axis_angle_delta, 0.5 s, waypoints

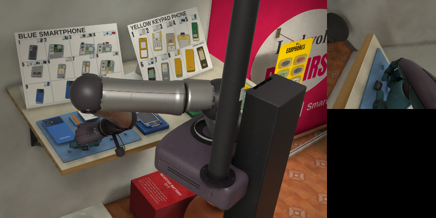R 537 76 10, 51 -29 -81, 51 86 2, 12, tips 17 28 106, 18 66 108, 6 44 75, -10 40 66, -21 39 60. Base. Camera -525 971 1042, 53 -66 -53, -75 -66 7

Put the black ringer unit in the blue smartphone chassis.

position: 0.0 0.0 -0.4; rotation: 0.18 -0.22 0.96 0.6; gripper: 1.2; thumb: 0.0 0.0 0.0; index: 0.0 -0.1 0.0; middle: 0.0 0.0 0.0; ring: 0.0 0.0 0.0; little: -0.1 0.0 0.0
base: 0.0 0.0 0.0
